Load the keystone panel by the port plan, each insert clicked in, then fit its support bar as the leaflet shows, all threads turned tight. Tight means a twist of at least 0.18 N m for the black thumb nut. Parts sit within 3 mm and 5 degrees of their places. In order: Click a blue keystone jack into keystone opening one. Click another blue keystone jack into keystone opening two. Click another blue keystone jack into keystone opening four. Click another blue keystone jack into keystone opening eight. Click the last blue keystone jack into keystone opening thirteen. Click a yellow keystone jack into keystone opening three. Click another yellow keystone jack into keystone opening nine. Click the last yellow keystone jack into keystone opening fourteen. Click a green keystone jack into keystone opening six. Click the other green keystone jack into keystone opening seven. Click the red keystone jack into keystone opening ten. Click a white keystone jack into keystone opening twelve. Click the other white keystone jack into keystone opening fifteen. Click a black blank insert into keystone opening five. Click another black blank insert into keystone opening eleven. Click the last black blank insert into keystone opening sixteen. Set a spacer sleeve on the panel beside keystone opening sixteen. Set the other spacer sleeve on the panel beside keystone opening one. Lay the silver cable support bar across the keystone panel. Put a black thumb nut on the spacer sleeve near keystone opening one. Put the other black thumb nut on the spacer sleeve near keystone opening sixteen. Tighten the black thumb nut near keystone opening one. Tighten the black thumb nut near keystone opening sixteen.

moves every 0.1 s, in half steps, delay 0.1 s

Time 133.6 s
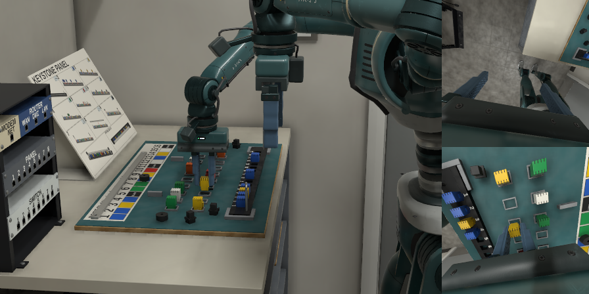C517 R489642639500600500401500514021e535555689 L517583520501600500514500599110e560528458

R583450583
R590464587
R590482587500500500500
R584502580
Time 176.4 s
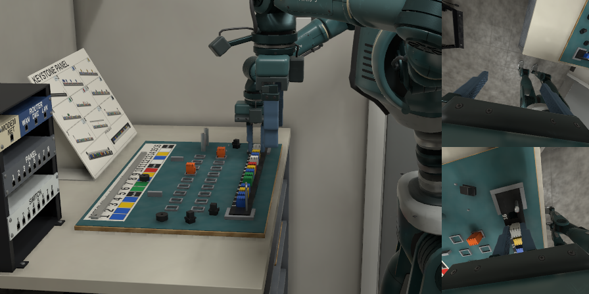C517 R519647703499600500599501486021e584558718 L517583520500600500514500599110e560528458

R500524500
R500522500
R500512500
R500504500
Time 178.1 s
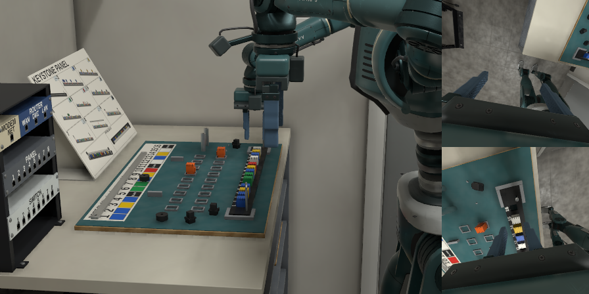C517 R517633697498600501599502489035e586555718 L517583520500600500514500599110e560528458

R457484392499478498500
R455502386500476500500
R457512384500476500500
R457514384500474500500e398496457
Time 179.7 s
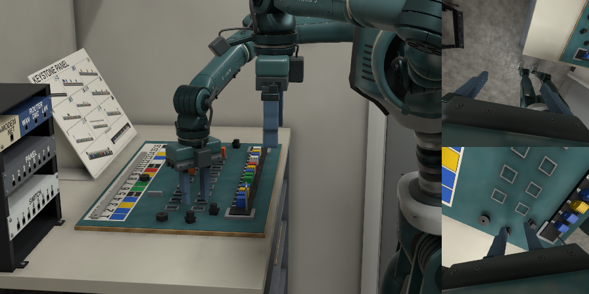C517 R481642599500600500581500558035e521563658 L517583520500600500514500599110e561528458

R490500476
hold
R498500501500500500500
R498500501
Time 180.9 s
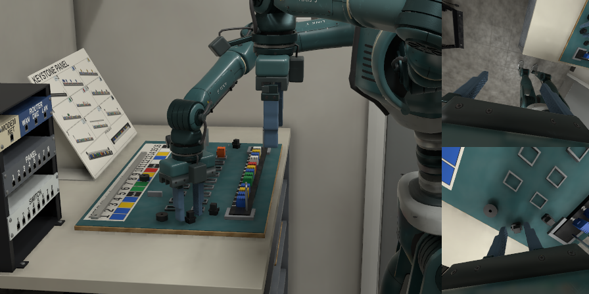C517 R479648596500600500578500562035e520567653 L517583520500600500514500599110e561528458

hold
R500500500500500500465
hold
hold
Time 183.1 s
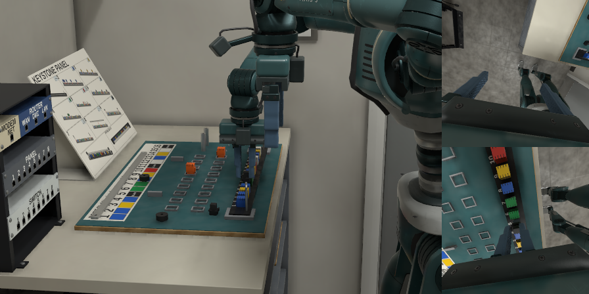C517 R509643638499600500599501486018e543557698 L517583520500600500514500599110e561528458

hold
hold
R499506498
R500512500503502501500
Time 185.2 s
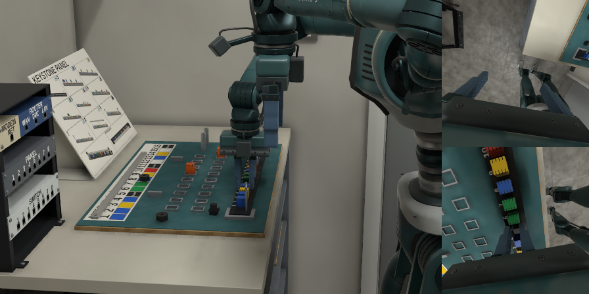C517 R509648638498600501599502486018e543560697 L517583520500600500514500599110e561528458

hold
R504502501499500498500
R500494500
R498472501
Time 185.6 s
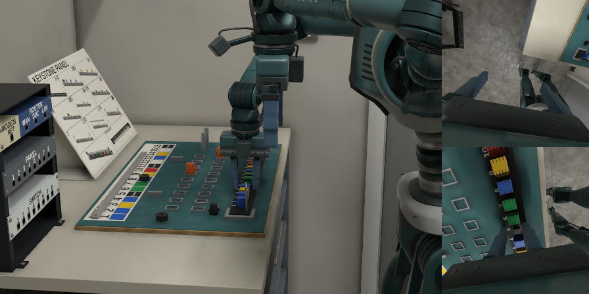C517 R510648638499600500599501486035e543560697 L517583520500600500514500599110e561528458

R497450499500496500500e504470505
R494450489500472500500e497464497
R490462480500444500500
R482480470500418500500
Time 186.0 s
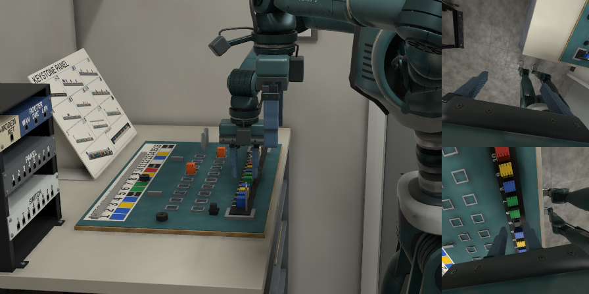C517 R509639637499600500600501501035e542554697 L517583520500600500514500599110e560528458

R478492463500398500500
R477502461500390500500
R477506461500388500500e470498464
R475508462500388500500e468500460
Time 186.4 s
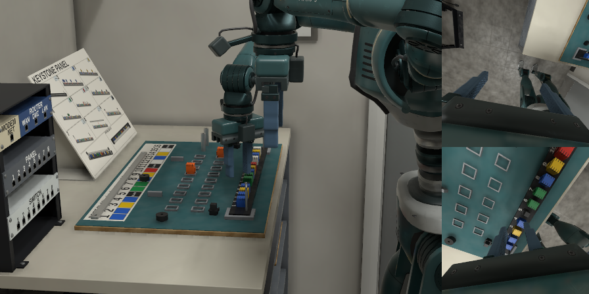C517 R504638629499600500573501569035e536554690 L517583520500600500514500599110e561528458

R475510462500388500500e471502461
R477512461500388500500
R480512462500388500500
R477510461500388500500
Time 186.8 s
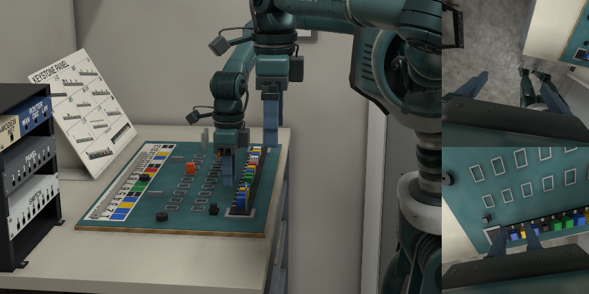C517 R499640620500600500498500600035e530555681 L517583520500600500514500599110e561528458

R475510462500388500500
R477510461500388500500e478506457
R477508461498390501500e480504458
R479504467498406501500
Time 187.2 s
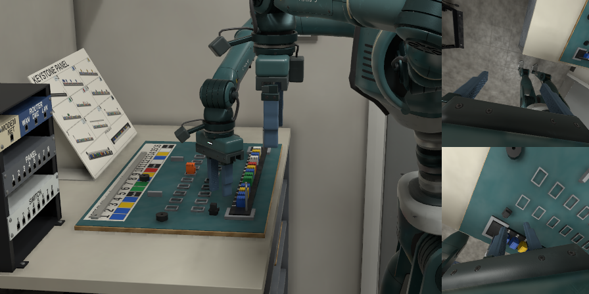C517 R494642612500600500424500565035e525557672 L517583520500600500514500599110e560528458

R486502475498428501500
R493502485500460500500
R497502497501486502500
R500500500
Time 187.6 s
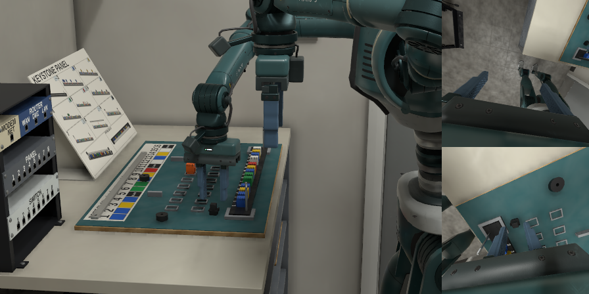C517 R492642607500600500404500527035e524558668 L517583520500600500514500599110e560528458

hold
R500502500
R502514499
R506526500499498498500
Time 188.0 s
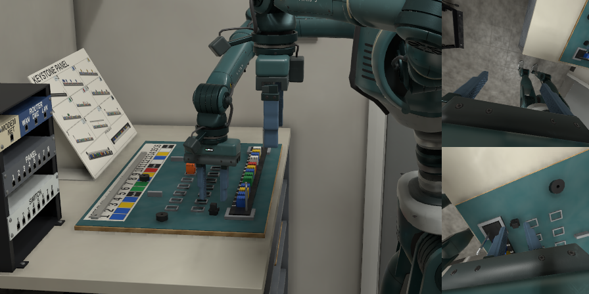C517 R492643607499600500404499526035e524558668 L517583520500600500514500599110e560528458

R506526500
R502518499
R500510500
hold
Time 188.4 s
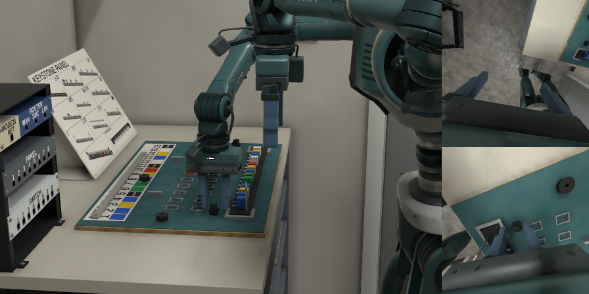C517 R493648607500600499403500525035e524561668 L517583520500600500514500599110e560528458

hold
hold
R500500500500500500465
hold
hold
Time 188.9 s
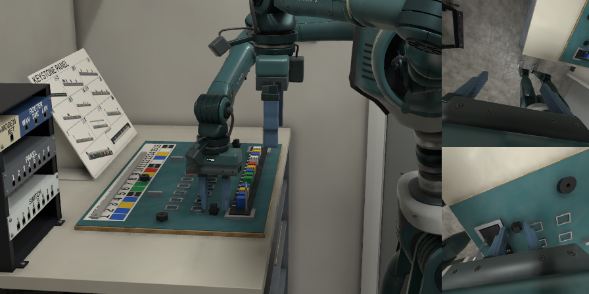C517 R493648607500600499403500525027e524561668 L517583520500600500514500599110e560528458

hold
hold
hold
R500494500
R500484500
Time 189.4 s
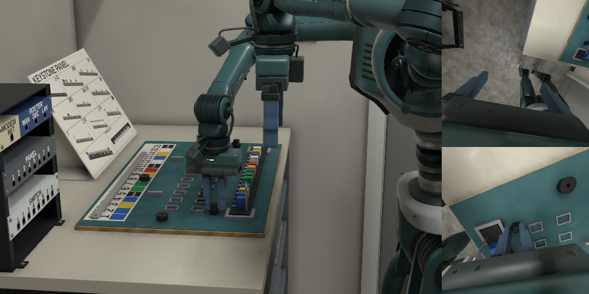C517 R493648607500600499403500525018e524561668 L517583520500600500514500599110e560528458

R505472515500514500500
R513462540500538500500
R521460560500562500500
R524462570500582500500
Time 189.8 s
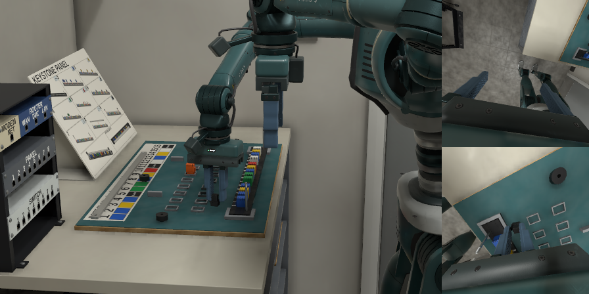C517 R495640615500600499413500550018e527556677 L517583520500600500514500599110e560528458

R526468574500594500500e540472565
R526470574499598498500e546472565
R526472576501598497500
R526476576501598497500
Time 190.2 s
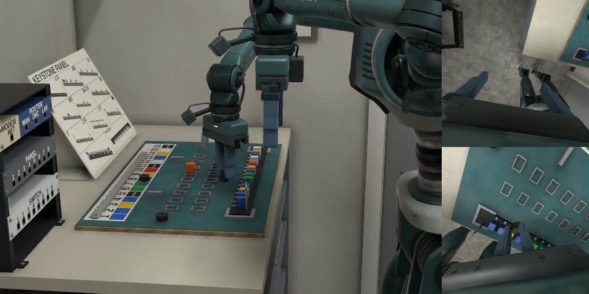C517 R500634629499600499459501591018e537550691 L517583520500600500514500599110e561528458

R524478576502598499500
R525480578502598499500
R525482578500598500500e565492553
R526486576500598500500e565492546
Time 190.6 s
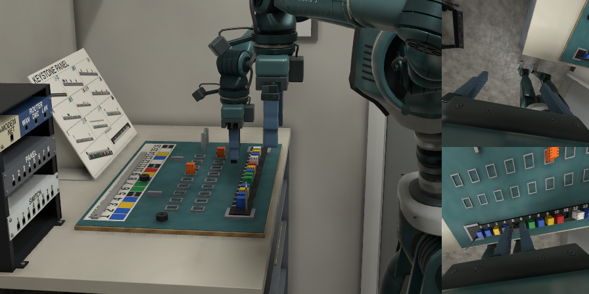C517 R505629646499600500530501595018e551548703 L517583520500600500514500599110e561528458

R527490578500598500500e565496540
R527496578499598498500
R525502578500598500500
R525514578502598499500
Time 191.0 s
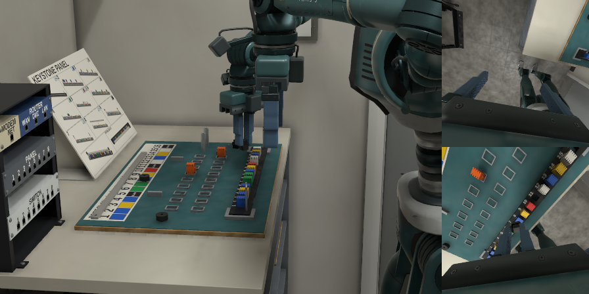C517 R511627663499600499587501550018e566549712 L517583520500600500514500599110e560528458

R523532566502590499500
R516554550500574500500
R510562530500550500500
R504558513500522500500e491512497
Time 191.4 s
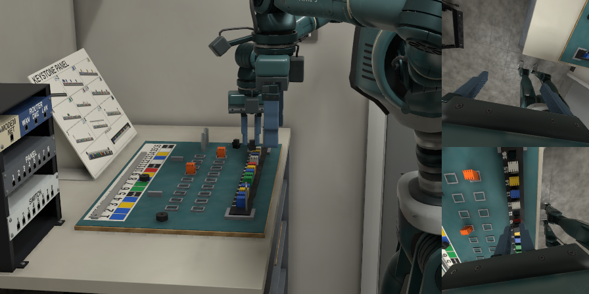C517 R515636676499600500600501491018e573554715 L517583520500600500514500599110e560528458

R501540502
R500518500
hold
hold
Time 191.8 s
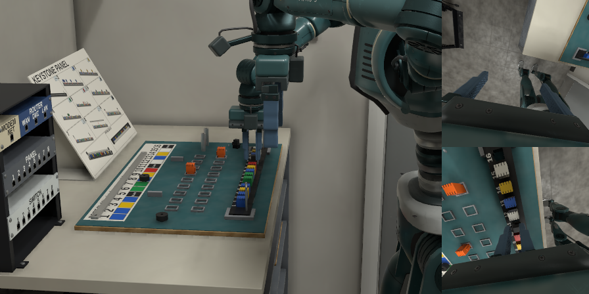C517 R515643677499600500599501486018e572555715 L517583520500600500514500599110e560528458

hold
R497496499498500501500
R496492499496500499500
hold
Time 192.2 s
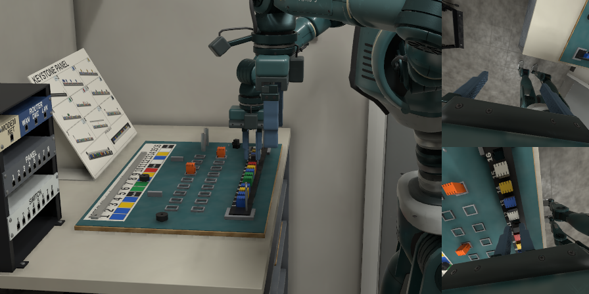C517 R515642677499600499599501486018e572554715 L517583520500600500514500599110e560528458

hold
hold
R499506498
R501512497
R502516499
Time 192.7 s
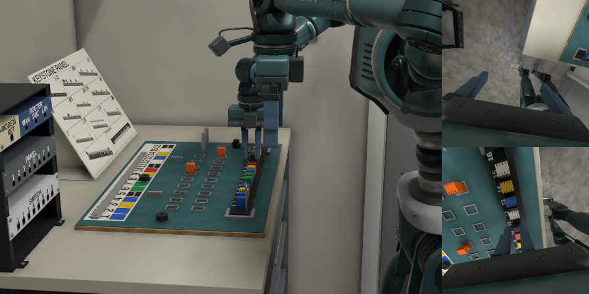C517 R515643676499600498599501486018e571555715 L517583520500600500514500599110e560528458

R501516502
hold
hold
hold
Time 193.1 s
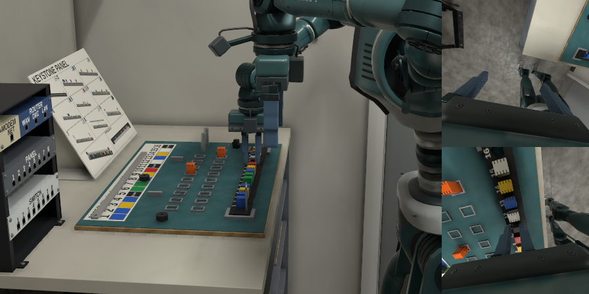C517 R515645676499600498599501486018e571556714 L517583520500600500514500599110e560528458

R500518500
R500534500501500502500
R502528499
R501520502
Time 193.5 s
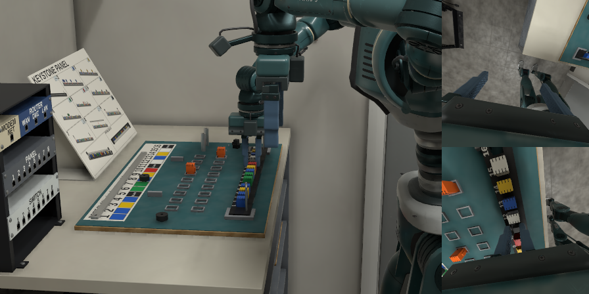C517 R515647676498600499599502486018e570556714 L517583520500600500514500599110e560528458

R501510502497498499500
R500500500
R500498500
hold
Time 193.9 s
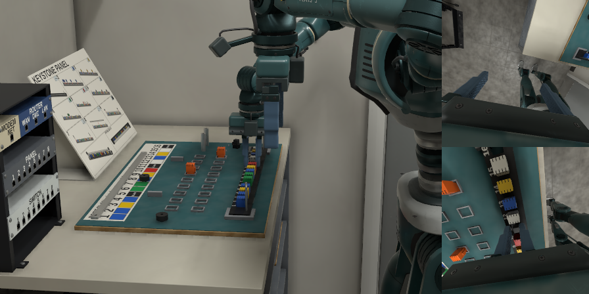C517 R515647676498600499599502486018e571556714 L517583520500600500514500599110e560528458

hold
hold
R500498500500500500517
hold
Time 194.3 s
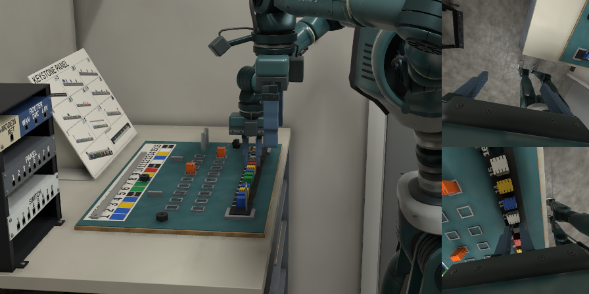C517 R515647676498600499599502486023e571556714 L517583520500600500514500599110e560528458

hold
hold
R500484500
R500454500
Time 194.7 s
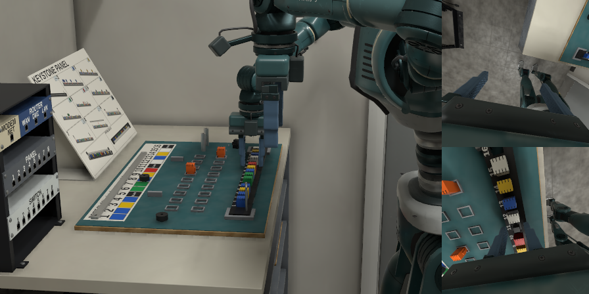C517 R515646676498600499599502486035e571556715 L517583520500600500514500599110e560528458

R499440511500486500500
R496452528500462500500
R492472547500436500500e520490504
R489490558502414499500e518492505
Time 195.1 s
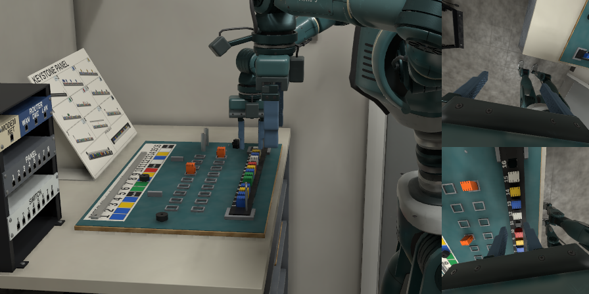C517 R514636682498600499599502513035e577553716 L517583520500600500514500599110e560528458

R488502562503402501500e511498503
R490510562501398502500e511502503
R491512564501396502500e504502501
R491514564503396501500
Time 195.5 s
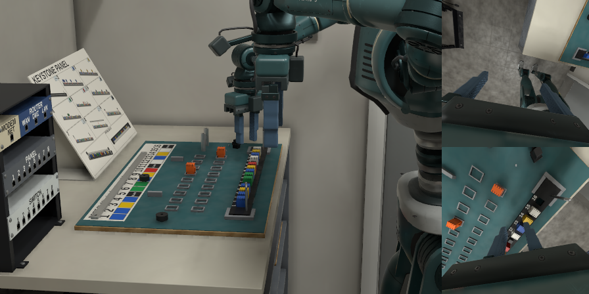C517 R512637698499600499557502582035e579553717 L517583520500600500514500599110e560528458

R488512562503398501500
R488514562503398501500
R488514562503396501500
R490512562503396501500
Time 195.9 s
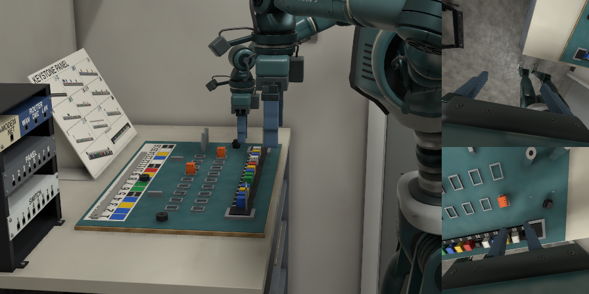C517 R510640709499600499494501600035e579555717 L517583520500600500514500599110e560528458

R490512562502398499500
R489510564500398500500e485504499
R491508557500406500500e484500497
R492504549503422501500
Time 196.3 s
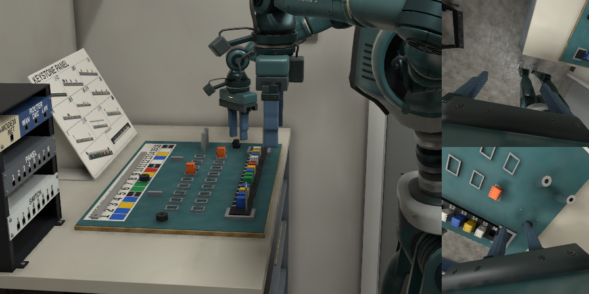C517 R507642723500600499428500570035e576556716 L517583520500600500514500599110e560528458

R495500531503448501500
R498500513500476500500
hold
R500500500
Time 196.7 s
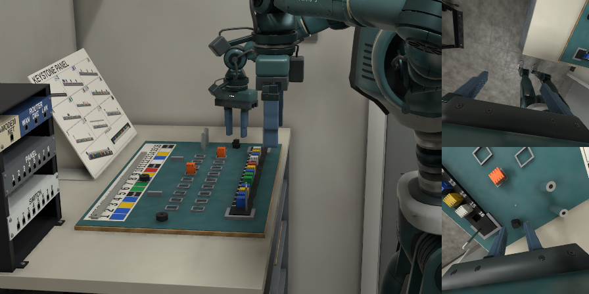C517 R507642727500600500414500551035e575556716 L517583520500600500514500599110e560528458

hold
R499502503
R495508504500504500500
R495518504
R497530503
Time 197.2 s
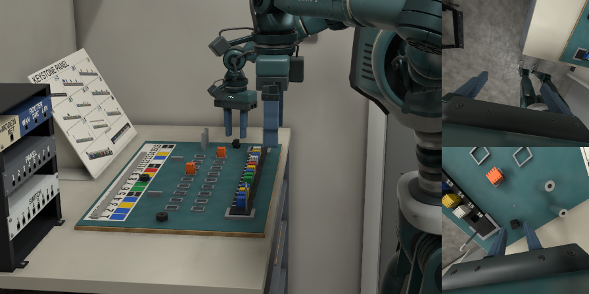C517 R506644727500600500415500552035e573557715 L517583520500600500514500599110e560528458

R501528502
R500514500
hold
hold
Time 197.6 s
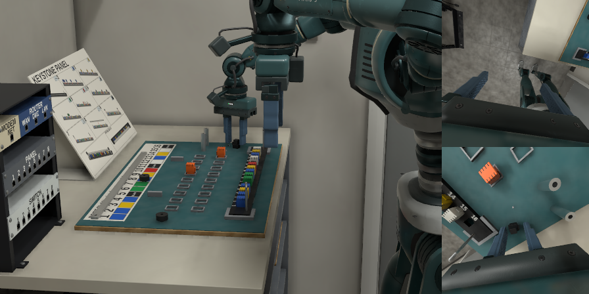C517 R506648727500600500415500552035e572558715 L517583520500600500514500599110e560528458

hold
R500500500500500500465
hold
hold
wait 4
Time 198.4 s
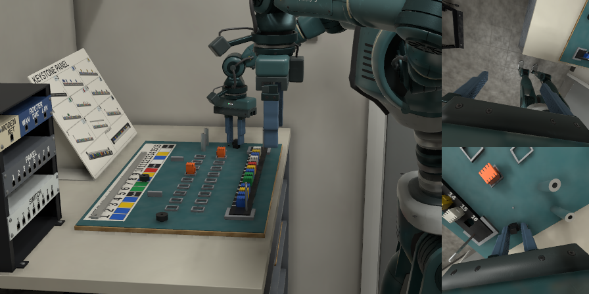C517 R506648727500600500415500552019e572558715 L517583520500600500514500599110e560528458

hold
R500476500
R500434500
R510412486500492500500
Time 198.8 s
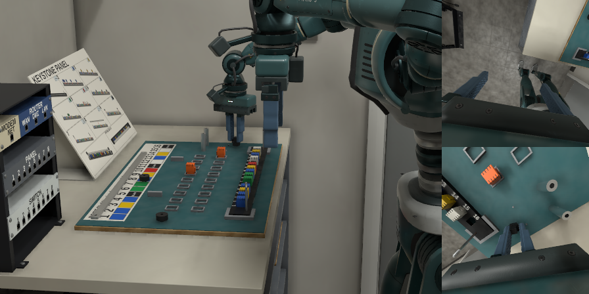C517 R506641727499600500415500552018e574556716 L517583520500600500514500599110e560528458

R526420464500478500500
R541440445500468500500
R550458434499464498500
R550492434499462498500
